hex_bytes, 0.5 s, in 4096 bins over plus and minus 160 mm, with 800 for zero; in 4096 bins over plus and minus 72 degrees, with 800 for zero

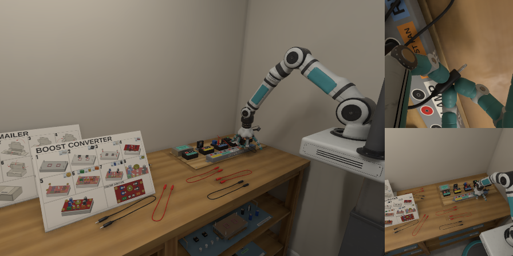R 371 505 1318, 5 99 14, -56 14 -81, 11, tips 0 -13 132, 101 -33 138, 9 12 133, -7 11 133, -102 -33 138. Base. Camera 570, 1 28 96, 100 -4 0

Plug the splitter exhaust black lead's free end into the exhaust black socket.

3FE57455583981BAE7F2D8008008008008008007FA7FD7F4800800800800800800800800800
